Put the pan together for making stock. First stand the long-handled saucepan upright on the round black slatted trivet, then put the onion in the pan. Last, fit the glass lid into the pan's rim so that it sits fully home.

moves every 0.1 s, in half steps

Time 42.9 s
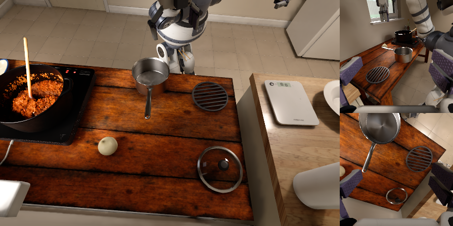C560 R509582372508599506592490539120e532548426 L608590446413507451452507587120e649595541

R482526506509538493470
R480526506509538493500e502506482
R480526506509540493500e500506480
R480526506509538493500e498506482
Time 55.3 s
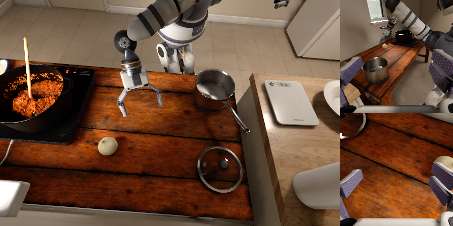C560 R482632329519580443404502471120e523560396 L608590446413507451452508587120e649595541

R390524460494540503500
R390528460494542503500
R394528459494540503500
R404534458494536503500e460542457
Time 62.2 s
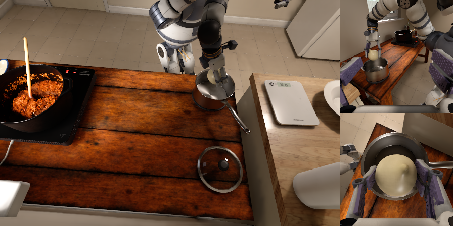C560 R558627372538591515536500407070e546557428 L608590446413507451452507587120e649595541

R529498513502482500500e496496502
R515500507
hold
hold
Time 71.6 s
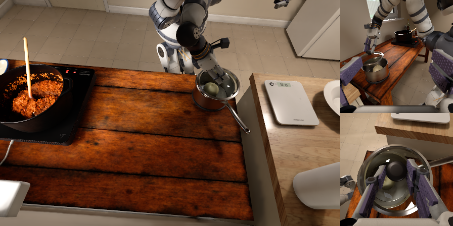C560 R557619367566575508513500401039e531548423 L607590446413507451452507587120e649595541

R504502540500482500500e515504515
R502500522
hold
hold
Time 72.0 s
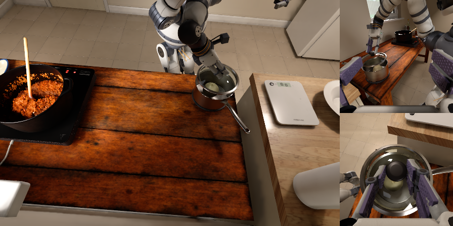C560 R558619372565575513520500402039e534549425 L608590446413507451452507587120e649595541

hold
hold
R498518500
R498534502
R498538502
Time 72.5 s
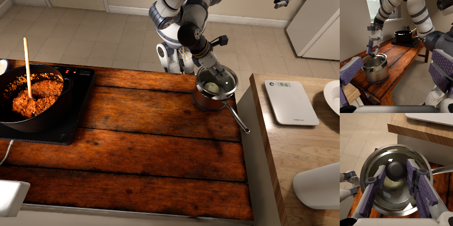C560 R558623372565575513520500402039e534549424 L608590446413507451452507587120e649595541

R498528500
R498522500
R500522500
R500520500
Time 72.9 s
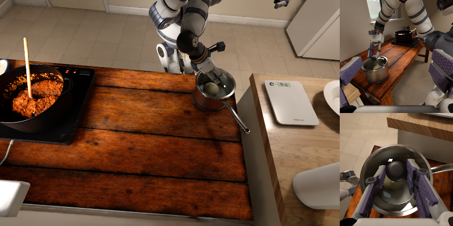C560 R558628372565575513520500402039e534551421 L608590446413507451452507587120e649595541

R500518500
hold
hold
hold
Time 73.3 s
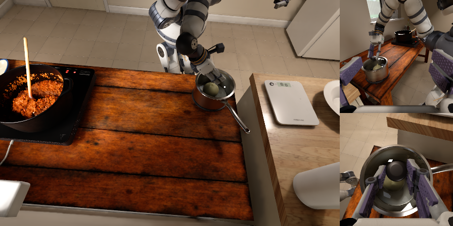C560 R558629372566574514520500402039e534551420 L608590447413507451452507587120e649595541

hold
R498508500
R500504500500500504536
hold
hold
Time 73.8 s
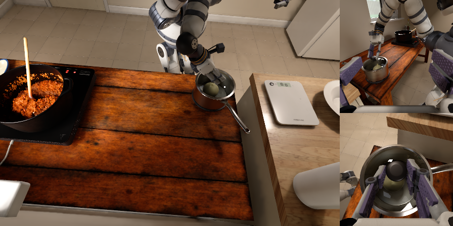C560 R558629372566574514520500402039e534551420 L607590446413507451452507587120e649595541

hold
hold
hold
R498496500
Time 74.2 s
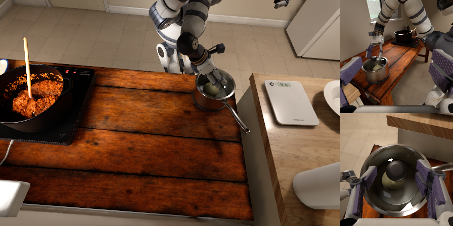C560 R558629372565575514520500402075e534551420 L607590446413507451452508587120e649595541

R494480499
R486460497500500500525e493490513
R474440496e487486515
R465430493e489488513
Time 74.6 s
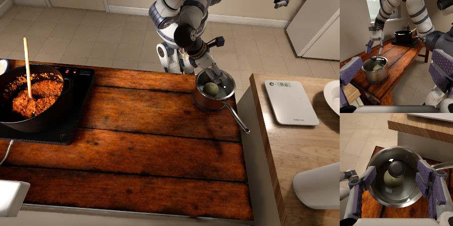C560 R554620372565575513520500402086e533549423 L608590446413507451452508587120e649594541

R459434490e491494507
R459446490e492498499
R465464493e491498493
R476472496e491498495
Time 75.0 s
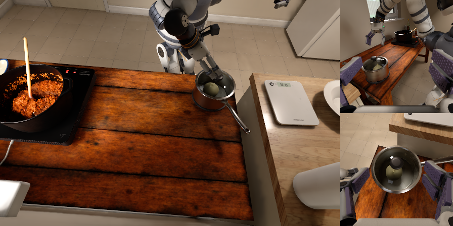C560 R547610370565575513520500402100e531548424 L607590446413507451452508587120e649595541

R488486497e495500494
hold
hold
hold
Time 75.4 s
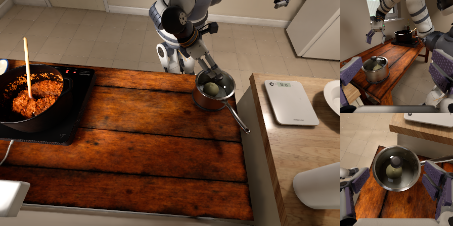C560 R546609370565575514520500402100e530548423 L607590446413507451452508587120e649595541

hold
hold
hold
hold
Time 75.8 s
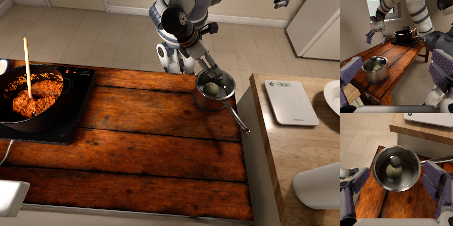C560 R546609370565575514520500402100e530548423 L607590446413507451452507587120e649595541

hold
hold
hold
hold
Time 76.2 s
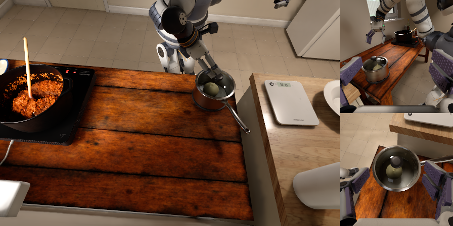C560 R546609370565575514520500402100e530548423 L607590446413507451452507587120e649595541

done
